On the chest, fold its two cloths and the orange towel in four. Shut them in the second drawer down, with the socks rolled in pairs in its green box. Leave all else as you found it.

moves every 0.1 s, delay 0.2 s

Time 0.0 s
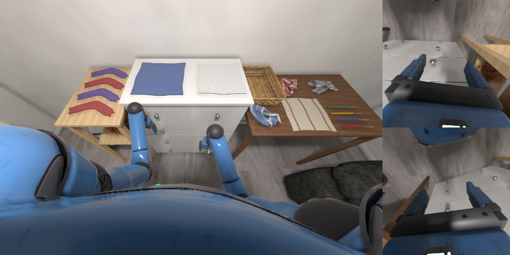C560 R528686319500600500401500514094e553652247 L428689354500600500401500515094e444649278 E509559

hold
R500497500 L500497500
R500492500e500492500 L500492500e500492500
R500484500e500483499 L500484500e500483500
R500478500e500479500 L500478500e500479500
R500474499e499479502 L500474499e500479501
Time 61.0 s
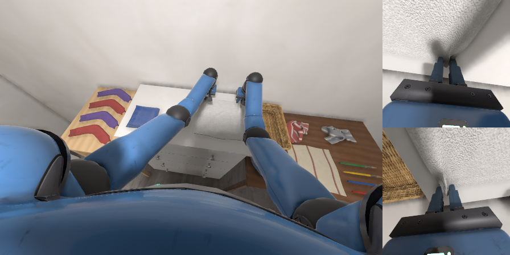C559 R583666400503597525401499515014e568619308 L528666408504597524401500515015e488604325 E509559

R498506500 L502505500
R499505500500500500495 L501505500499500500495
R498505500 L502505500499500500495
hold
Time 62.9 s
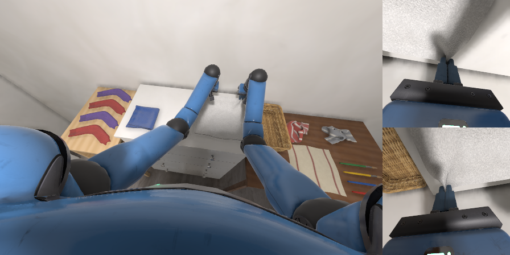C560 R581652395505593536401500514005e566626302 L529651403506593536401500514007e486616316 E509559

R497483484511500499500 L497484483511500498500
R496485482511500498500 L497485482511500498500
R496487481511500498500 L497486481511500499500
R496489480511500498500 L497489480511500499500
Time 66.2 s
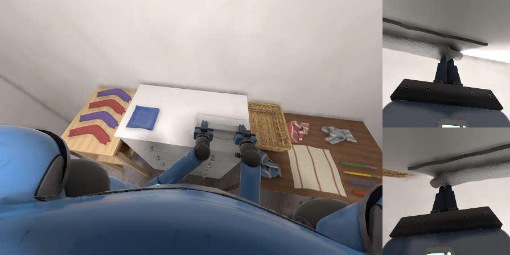C560 R571655343514540591401500515005e553649212 L520655350513539591401500514007e449652253 E509559

R504498485502500499522 L491498487502500500513
R501496481501500500500 L493496482
R499492478499500500504 L494492479500500500504
R498481479494500501500 L495481480494500501500
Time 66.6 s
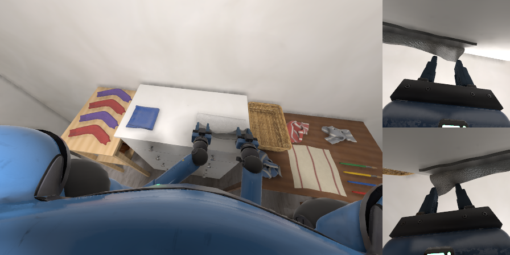C560 R573655337514536592401500515046e549645203 L517655345513537592401500514046e442652249 E509559

R498472483489500502500 L497472484488500502500
R499480491491500501500 L500481491491501501500
L501494498
hold
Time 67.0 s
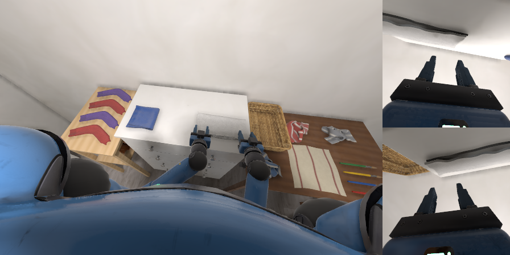C560 R572646328513545588401500514050e549645203 L515646337514546588401501515050e444652251 E509559

R500500500
hold
hold
hold
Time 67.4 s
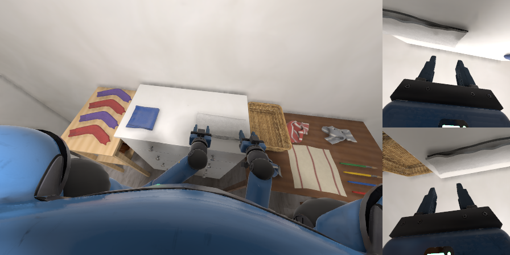C560 R572646328513547588401500514050e549645203 L515645336514547587401501515050e444652250 E509559

R500500500
hold
hold
hold
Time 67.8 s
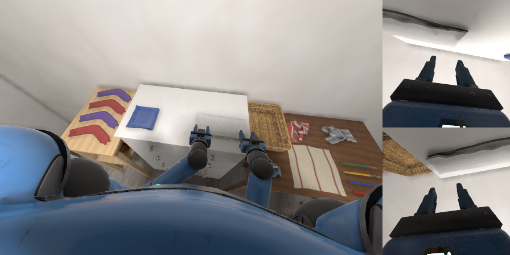C560 R572646328513547588401500514050e549645203 L515645336514547587401501515050e444652250 E509559

R500497499 L500498500
R500492500e500493500 L500493500e501493501
R500486500e500485500 L500486500e500485500
R500480500e500481500 L500479500e501480501
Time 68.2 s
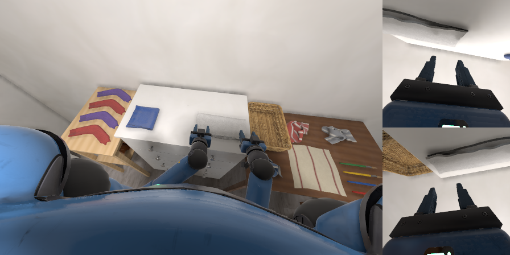C560 R572645328513547588401500514050e549645203 L515645337514547587401500515050e444652250 E509559

R500475500e501481502 L500475499e503480502
R500475500e501481502 L500475499e503480502
R500479500e500481501 L500479500e501480501
R500481500e500480500 L500481500e500480500
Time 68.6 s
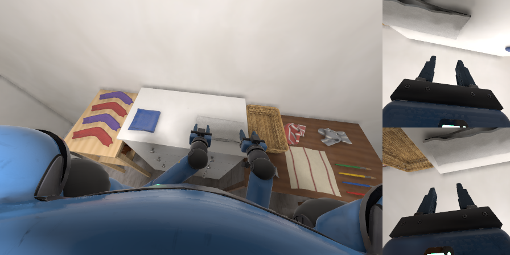C560 R572644328513547588401500514050e549647204 L515644336514547587401501515050e445653251 E509559

R500481500e500480499 L500482500e500480500
R500481500e500480500 L499481500e500480500
R500480500e500480500 L499480500e500480500
R500480500e500480500 L500480500e501480500
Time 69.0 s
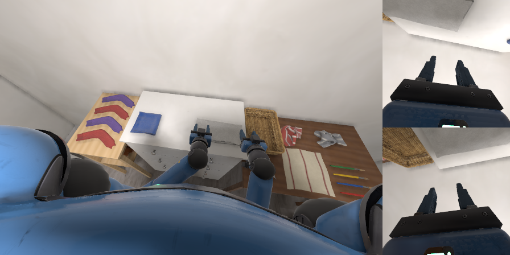C560 R572644328513547588401500514050e549647204 L515644336514547587401500515050e445653251 E509559

R500481500e500480499 L500482500e500480500
R500486500e500479497 L500486500e498480499
R500493500e500485497 L500493500e498486499
hold
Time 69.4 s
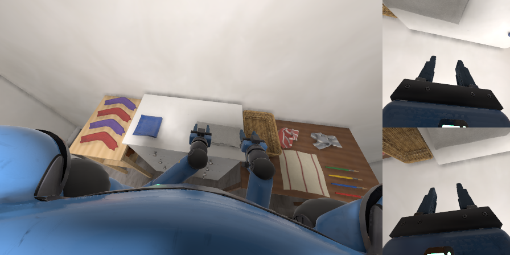C560 R572644328513546588401500514050e549647204 L515644336514547587401501515050e444653251 E509559

hold
hold
hold
R498505507497500501500 L493501506498500500500
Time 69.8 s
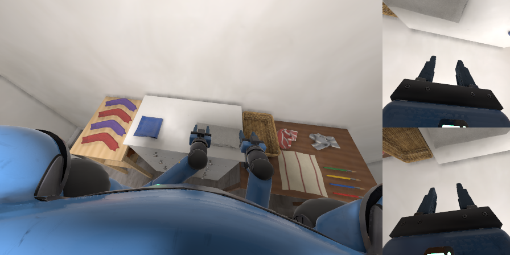C560 R572646328513547588401500514050e549645203 L515646336514547587401500515050e444652250 E509559

R496511515494501502500 L485504512496500501500
R492517523490501502500 L476508518495500501500
R488521527487500502503 L470511522493499501500
R485520525486500502500 L467510521493499502500
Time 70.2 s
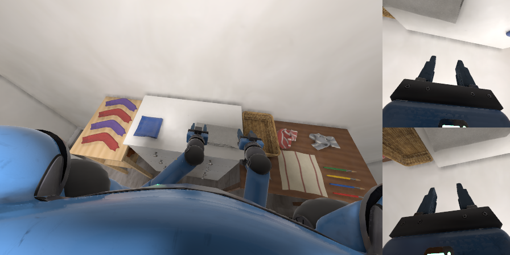C560 R571649333513552584401500515050e551647208 L510647340513551585401500515050e444652250 E509559

R482518520486500501500 L467508516494500501500
R479515515486501501500 L467507512494500501500
R476513513486501501500 L466506510495500501500
R474512513486501501500 L466506510496500501500
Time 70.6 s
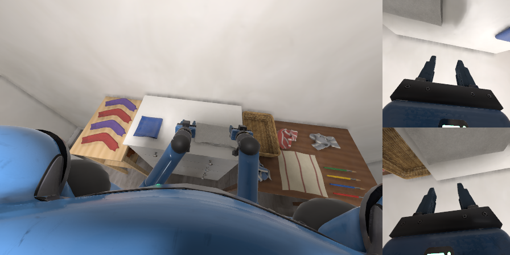C560 R563658342512569571401501516053e556652226 L496651348512559580401500515050e443652246 E509559

R473511513486501501500 L467506511495499501500
R472511513485501501500 L468506511495499501500
R471512512485501501500 L470505510495500501500
R471513510486501501500 L471504509495500501500
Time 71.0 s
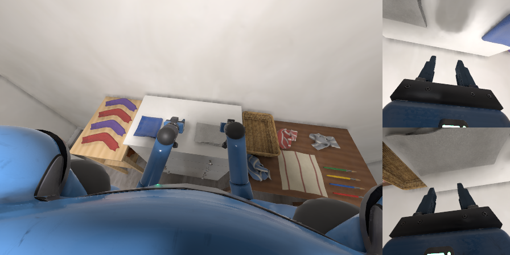C560 R552664349512583554402503517053e555652244 L481654353511565575401500515050e445652244 E509559

R470514507486501501500 L472504507495499501500
R470516506486500501500 L474503506496499501500
R469518505486500501500 L476502506497500501500
R469521505486500501500 L477502505497500501500
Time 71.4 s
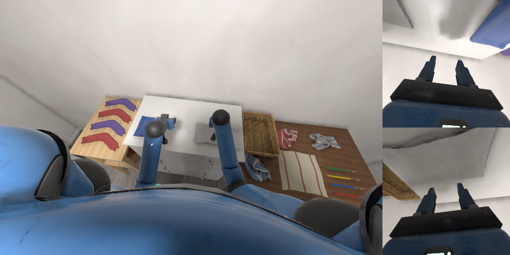C560 R539670352512593535402506518053e550649260 L468656357510571570401500515050e448652246 E509559

R469524506486500501500 L477502505497500501500
R468526505486500502500 L479502504497500501500
R468527504487500502500 L481501503497499500500
R474522503489500501500 L484501502497499500500
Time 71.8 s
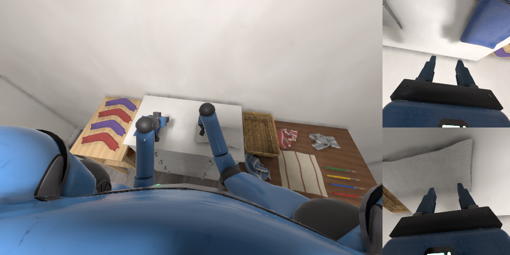C560 R525680355512598513402509516053e544645273 L458657359510574566401500515050e449652250 E509559

R482515501493500501500 L489501501498500501500
R491507500497500501500 L495500500
hold
hold
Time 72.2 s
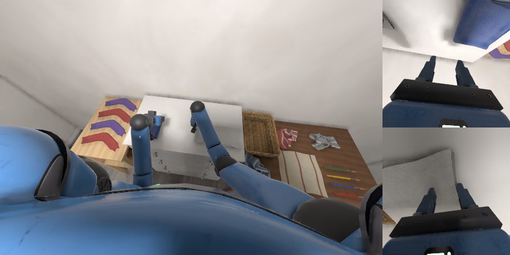C560 R515689356510599498402511515053e538638283 L452658360509577564401500515050e450652253 E509559

hold
R500500500
hold
R500501501
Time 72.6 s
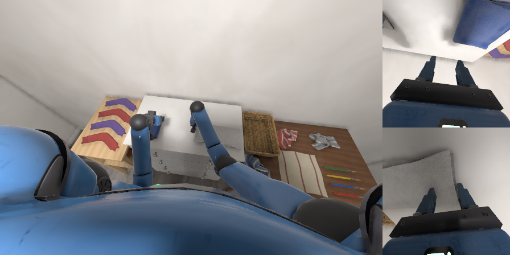C560 R514689356510599499402510515053e538638283 L452658360509577564401500515050e449652253 E509559

R500501502
hold
R500499500
hold
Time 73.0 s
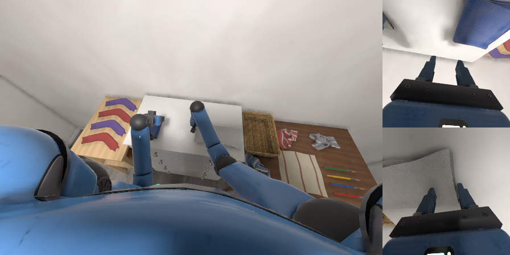C560 R514690357510600499402510515053e538638283 L452658360509577564401500515050e450652253 E509559

hold
R500504498
R500509497
R500510497499499499500
R500509497
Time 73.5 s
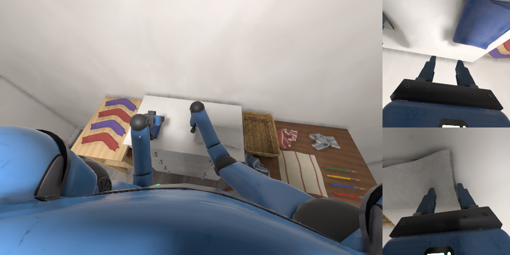C560 R514691356510599499402510515053e538639283 L452658360509577564401500514050e450652253 E509559

R500505499500500500500
hold
hold
hold
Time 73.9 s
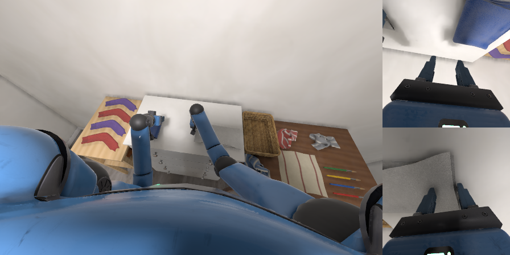C560 R514694355511599498402511514053e538639282 L452658360509577564401500514050e450652253 E509559

hold
hold
R500499499
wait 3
R501501499
R501502499
R500503500
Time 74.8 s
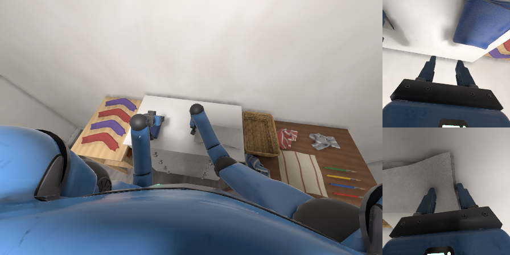C560 R514694355511599498402511514053e538639282 L452658360509577564401500514050e450652253 E509559

R500503500
R500503500500500500497
R501504500
hold
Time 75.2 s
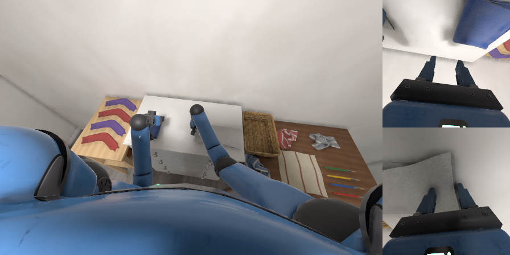C560 R514695355511599498402511514053e538639282 L452658360509577564401500514050e450652253 E509559

hold
R501503500500500500496
hold
R501503499
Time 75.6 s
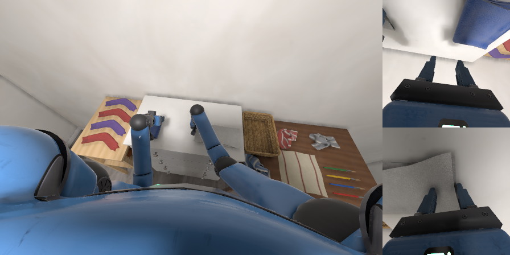C560 R515695355510599498402510514046e538639282 L452658360509577564401500514050e450652253 E509559

hold
R502503499499500499495
R503504499499500498500
R503503499500500498495
R504503499500500498500
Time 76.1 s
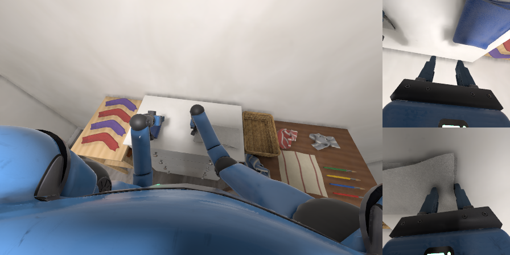C560 R515695355510599498402511514041e538639282 L452658360509577564401500514050e450652253 E509559

R504503499499500498495
R504503499499500498500
R504503499499500497495
R505503499
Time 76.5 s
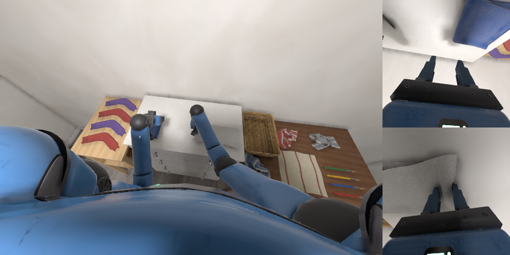C560 R516695355513599498402513514031e538639282 L452658360509577564401500514050e450652253 E509559

R504503499500500498496
R504503499500500498500
R504503498499500498494
R505503498499500498500
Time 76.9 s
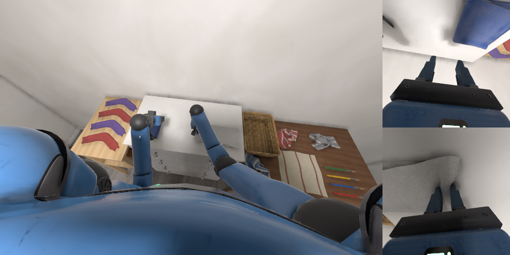C560 R517695355515599498402515514023e538639282 L452658360509577564401500514050e450652253 E509559

R504503499499500498495
R504503499500500498500
R504503499500500498493
R504503499499500498493
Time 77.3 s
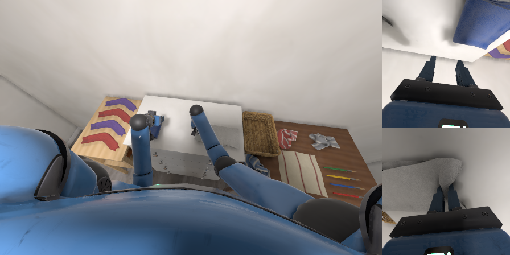C560 R518695355518598497403518514014e538639283 L452658360509577564401500514050e450652253 E509559

R504504499499500498495
R503504499500500499495
R502504499
hold
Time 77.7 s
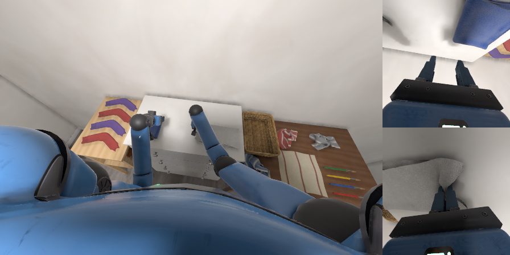C560 R519695355521598497403521514008e538638283 L452658360509577564401500514050e450652253 E509559

hold
hold
R502496500500500501500
R504491499501500503500
R506484499502500504500
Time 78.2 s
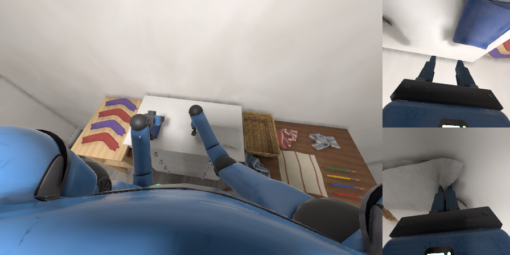C560 R519695355521598497403521514008e538639283 L452658360509577564401500514050e450652253 E509559

R507478499503500505500
R508477498505499508500
R511478498506499510500
R514480498507499510500
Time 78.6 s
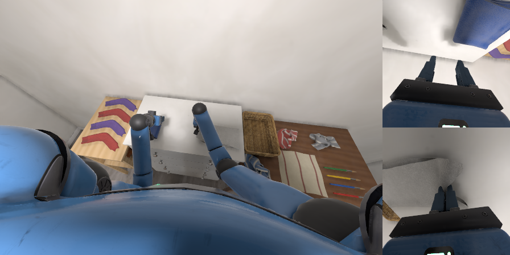C560 R521687354513599502402513515008e542642278 L452658360509577564401500515050e450652253 E509559

R516482498507499510500
R516484497507499510500
R516486497507499510500
R516488498507498510500
